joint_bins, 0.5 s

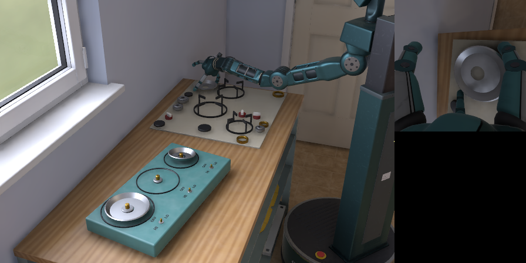R joints -29 59 39 -47 -25 -133, 782 320 51, 64 13 -76, -74 -14 -65, 148, tips 0 -86 152, 73 42 152, -74 43 152. Torso joints 449. Base. Camera -1180 1398 1004, 77 -41 -49, -47 -88 -1

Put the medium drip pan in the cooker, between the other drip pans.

128 128 128 128 128 128 224 128 128 128 117 122 132 139 121 132 128 128 128 128
